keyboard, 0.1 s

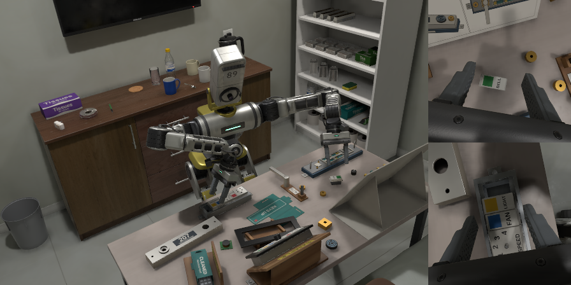R -76 1014 1258, -39 89 -25, -52 1 85, 61. L 424 972 1373, 1 81 -59, -100 0 -1, 62. Base. Camera 1084, -4 52 85, 100 9 0

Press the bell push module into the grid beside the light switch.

R> a5 r21 s4 e3 l1 L> a1 f15 w1
